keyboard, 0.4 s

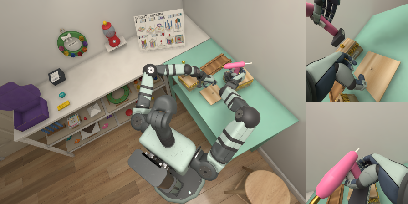R 334 929 678, -3 32 95, 100 -1 4, 45, tips 13 8 105, 17 66 106, 3 66 106, -11 66 103. L 189 1078 668, 5 99 -13, -98 3 -20, 20, tips 13 -16 91, 14 -62 91, 6 -36 62, -8 -34 55. Base. Camera 1173, -18 86 47, 98 20 0

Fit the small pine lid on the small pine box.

R> d1 x15 L> d21 f38 s11 i6 e10 j1
